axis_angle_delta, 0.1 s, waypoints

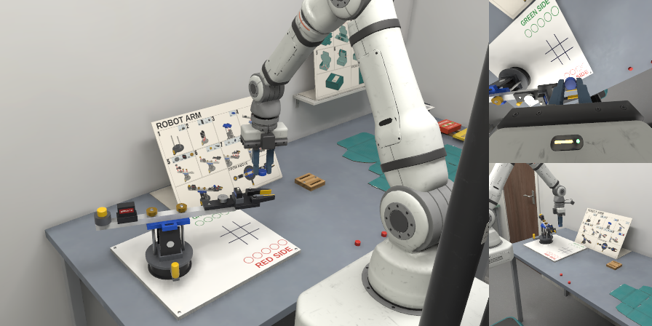R 542 -60 234, 1 0 -100, -43 -90 0, 23. Base. Camera -296 705 827, 68 -57 -45, -63 -77 2

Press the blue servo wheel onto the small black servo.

position: -1.5 8.8 2.1; rotation: 0.04 0.32 0.95 1.6; gripper: 0.0
base: 0.0 0.0 0.0
